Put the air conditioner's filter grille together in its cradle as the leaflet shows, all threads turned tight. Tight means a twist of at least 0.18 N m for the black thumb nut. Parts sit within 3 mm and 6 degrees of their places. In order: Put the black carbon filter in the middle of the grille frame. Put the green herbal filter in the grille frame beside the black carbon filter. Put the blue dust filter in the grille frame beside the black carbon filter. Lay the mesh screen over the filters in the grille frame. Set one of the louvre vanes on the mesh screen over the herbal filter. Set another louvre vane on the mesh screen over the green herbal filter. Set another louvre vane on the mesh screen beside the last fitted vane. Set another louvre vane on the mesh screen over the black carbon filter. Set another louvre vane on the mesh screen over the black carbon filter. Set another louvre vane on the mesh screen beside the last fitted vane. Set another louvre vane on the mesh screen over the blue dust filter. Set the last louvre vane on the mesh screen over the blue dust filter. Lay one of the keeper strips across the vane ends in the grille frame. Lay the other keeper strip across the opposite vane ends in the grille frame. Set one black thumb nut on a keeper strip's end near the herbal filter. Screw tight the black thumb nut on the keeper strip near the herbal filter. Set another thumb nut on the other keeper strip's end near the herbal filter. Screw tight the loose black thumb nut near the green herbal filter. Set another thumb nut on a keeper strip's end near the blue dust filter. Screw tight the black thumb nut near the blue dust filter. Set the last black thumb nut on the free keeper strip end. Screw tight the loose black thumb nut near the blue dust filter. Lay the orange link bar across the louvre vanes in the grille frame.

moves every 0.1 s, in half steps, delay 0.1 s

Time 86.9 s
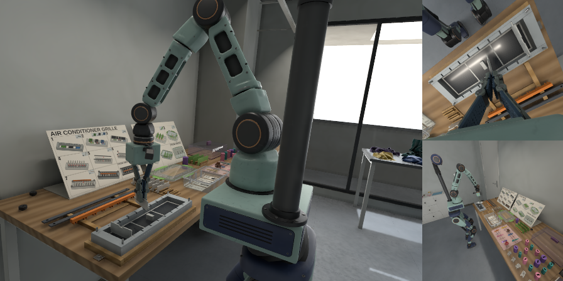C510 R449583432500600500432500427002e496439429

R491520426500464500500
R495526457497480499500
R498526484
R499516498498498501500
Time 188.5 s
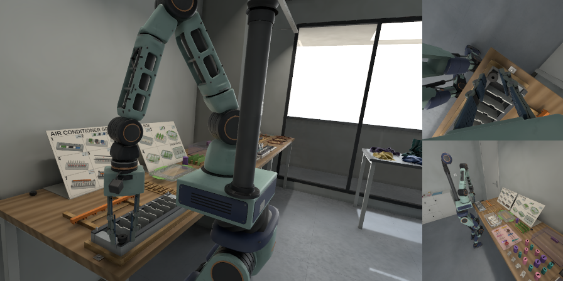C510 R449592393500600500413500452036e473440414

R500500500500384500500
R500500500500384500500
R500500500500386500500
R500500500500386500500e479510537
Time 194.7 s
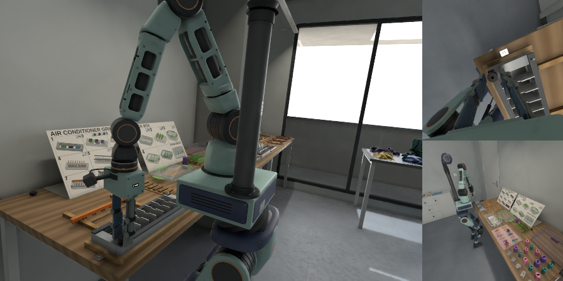C510 R449592393500600500419500558037e477439407

R500500500500418500500
R500500500500396500500
R500500500500386500500
R500500500500384500500
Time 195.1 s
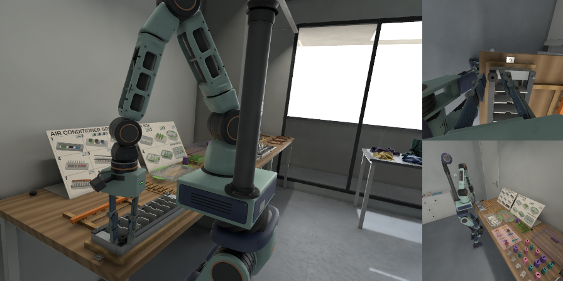C510 R449592393500600500400500505036e474439410

R500500500500386500500e481504532
R500500500500384500500
R500500500500384500500
R500500500500386500500
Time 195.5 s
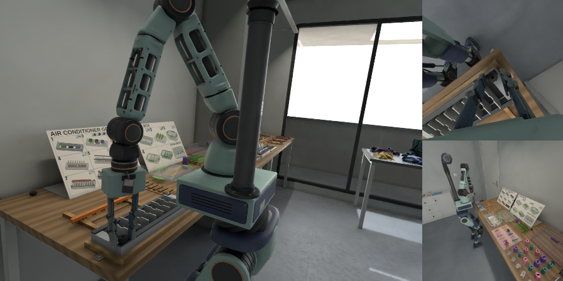C510 R449592393500600500433500426036e471440417

R500500500500386500500e480508534
R500500500501384502500
R500502500501386502500
R502502499500386500500e474514541
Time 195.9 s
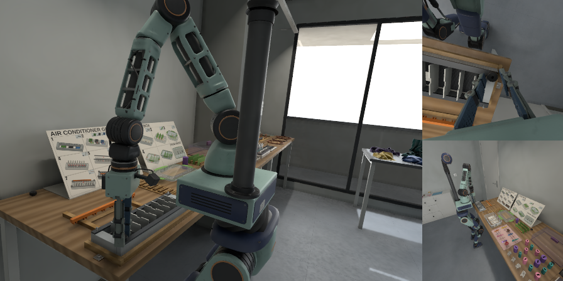C510 R449592393500600500515500401036e467441424

R500500500500384500500
R499500503500384500500
R500500500502382499500
R500500500500386500500
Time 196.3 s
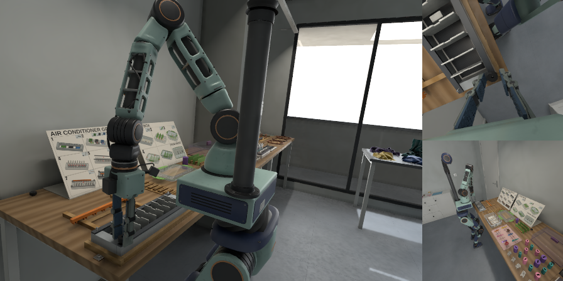C510 R449592393500600500586500449036e462444432

R500500500500386500500
R500500500501384502500e477524540
R500500500501384502500
R500500500500386500500
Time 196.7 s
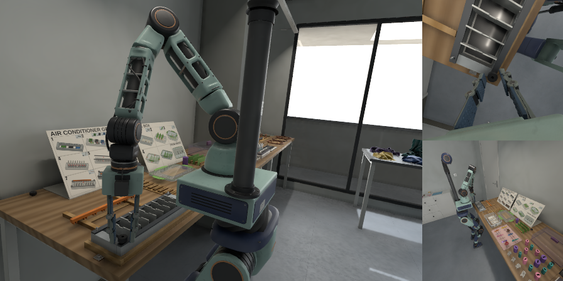C510 R449592393500600500594500534036e457449441

R500500500500384500500
R500500500500384500500
R500500500500384500500
R500500500501388502500e481530532
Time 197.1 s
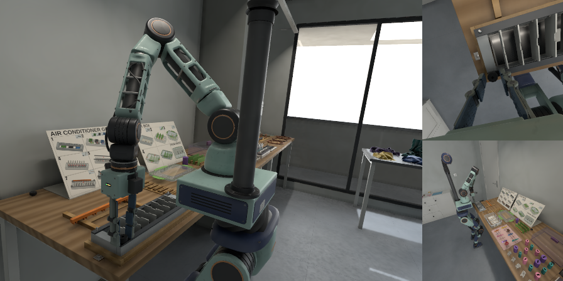C510 R449592393500600500535500594036e454454449

R500500500501408502500
R500500500500434500464
R500502500500466500500
R500502500500490500500
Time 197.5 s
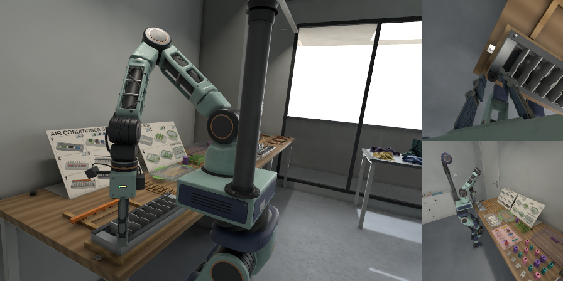C510 R449592393500600500466500594034e450459455

R500500500
hold
hold
hold
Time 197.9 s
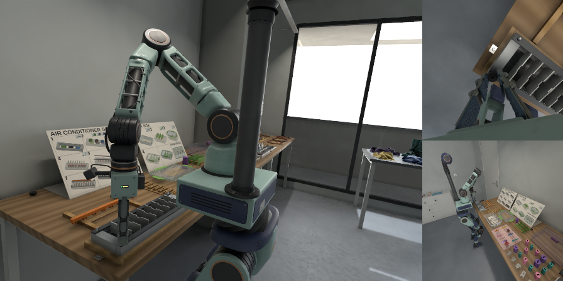C510 R449592393500600500462500593025e450459455

hold
R500500500500524500500
R500500500500554500500
R500500500500582500500
R500500500499602498500
